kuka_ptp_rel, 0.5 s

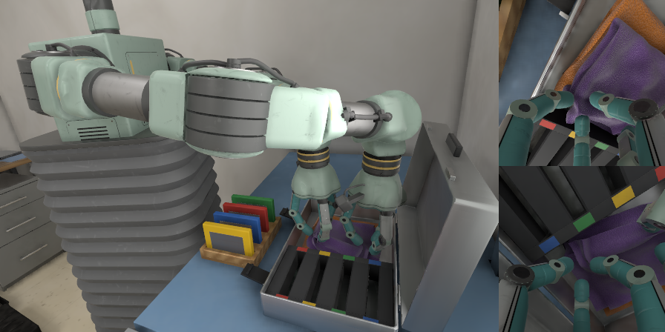R joints 82 30 -97 72 -118 95 93, 576 -208 852, -7 2 -100, -18 98 3, 22, tips 0 -19 146, 16 10 147, -17 9 147. L joints 77 -15 -92 61 -135 102 88, 483 -171 855, 3 -1 -100, 73 68 2, 22, tips 0 19 147, 16 -10 146, -17 -9 146. Torso joints 376. Base. Camera 440 -687 1204, -15 92 -35, 99 12 -11

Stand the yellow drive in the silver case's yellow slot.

R: PTP_REL {A1 6.25, A2 1.76, A3 -0.50, A4 5.67, A5 1.40, A6 4.82, A7 -4.07}
L: PTP_REL {A1 5.61, A2 5.73, A3 2.55, A4 11.47, A5 1.34, A6 6.15, A7 -3.37}
L: GRIP(22.1)
